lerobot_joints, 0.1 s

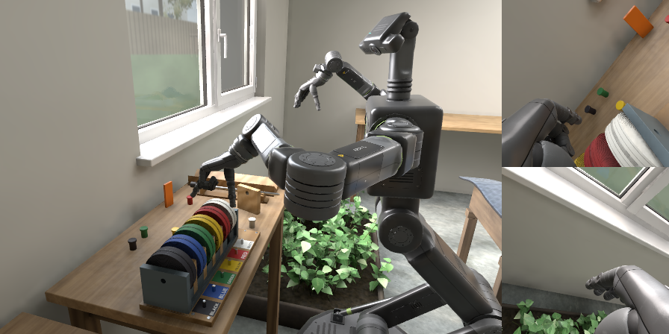R joints 116 97 -73 123 -99 99 -136, 329 -469 305, 0 0 -100, 91 -42 0, 96, tips 15 -12 123, 21 106 124, 4 106 125, -13 107 122, -28 104 102. L joints 92 64 -84 126 49 -83 55, 472 282 162, 9 26 -96, -99 7 -8, 72, tips 15 12 123, 15 -106 124, 7 -43 74, -10 -40 66, -21 -39 59. Torso joints 253. Base. Camera 147 1033 534, 27 -91 -33, -96 -29 1
{"right_j1.pos": 115.9, "right_j2.pos": 97.5, "right_j3.pos": -72.7, "right_j4.pos": 122.5, "right_j5.pos": -99.3, "right_j6.pos": 99.4, "right_j7.pos": -135.9, "right_grip.pos": 100, "right_thumb_x.pos": 14.9, "right_thumb_y.pos": -12.0, "right_thumb_z.pos": 123.1, "right_index_x.pos": 21.1, "right_index_y.pos": 105.6, "right_index_z.pos": 124.2, "right_middle_x.pos": 4.0, "right_middle_y.pos": 106.3, "right_middle_z.pos": 125.3, "right_ring_x.pos": -12.5, "right_ring_y.pos": 106.7, "right_ring_z.pos": 121.6, "right_little_x.pos": -28.1, "right_little_y.pos": 104.4, "right_little_z.pos": 102.2, "left_j1.pos": 91.9, "left_j2.pos": 64.4, "left_j3.pos": -84.2, "left_j4.pos": 126.1, "left_j5.pos": 48.8, "left_j6.pos": -82.6, "left_j7.pos": 54.8, "left_grip.pos": 75, "left_thumb_x.pos": 14.8, "left_thumb_y.pos": 12.1, "left_thumb_z.pos": 123.0, "left_index_x.pos": 15.0, "left_index_y.pos": -105.6, "left_index_z.pos": 123.7, "left_middle_x.pos": 6.6, "left_middle_y.pos": -43.4, "left_middle_z.pos": 74.0, "left_ring_x.pos": -9.6, "left_ring_y.pos": -40.4, "left_ring_z.pos": 65.7, "left_little_x.pos": -21.4, "left_little_y.pos": -39.2, "left_little_z.pos": 59.4, "t1.pos": 253.3, "forward.pos": 0.0, "left.pos": 0.0, "turn_left.pos": 0.0}

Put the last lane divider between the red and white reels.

{"right_j1.pos": 115.9, "right_j2.pos": 97.5, "right_j3.pos": -72.8, "right_j4.pos": 122.5, "right_j5.pos": -99.3, "right_j6.pos": 99.3, "right_j7.pos": -135.9, "right_grip.pos": 100, "right_thumb_x.pos": 14.9, "right_thumb_y.pos": -12.0, "right_thumb_z.pos": 123.1, "right_index_x.pos": 21.1, "right_index_y.pos": 105.6, "right_index_z.pos": 124.3, "right_middle_x.pos": 3.9, "right_middle_y.pos": 106.3, "right_middle_z.pos": 125.3, "right_ring_x.pos": -12.6, "right_ring_y.pos": 106.7, "right_ring_z.pos": 121.6, "right_little_x.pos": -28.2, "right_little_y.pos": 104.3, "right_little_z.pos": 102.2, "left_j1.pos": 92.2, "left_j2.pos": 56.1, "left_j3.pos": -86.1, "left_j4.pos": 127.5, "left_j5.pos": 47.5, "left_j6.pos": -85.6, "left_j7.pos": 59.8, "left_grip.pos": 74, "left_thumb_x.pos": 14.9, "left_thumb_y.pos": 12.3, "left_thumb_z.pos": 123.3, "left_index_x.pos": 15.1, "left_index_y.pos": -105.2, "left_index_z.pos": 123.5, "left_middle_x.pos": 6.7, "left_middle_y.pos": -43.4, "left_middle_z.pos": 74.1, "left_ring_x.pos": -9.8, "left_ring_y.pos": -40.1, "left_ring_z.pos": 65.5, "left_little_x.pos": -21.3, "left_little_y.pos": -39.4, "left_little_z.pos": 59.4, "t1.pos": 253.7, "forward.pos": 0.1, "left.pos": 0.0, "turn_left.pos": 0.0}
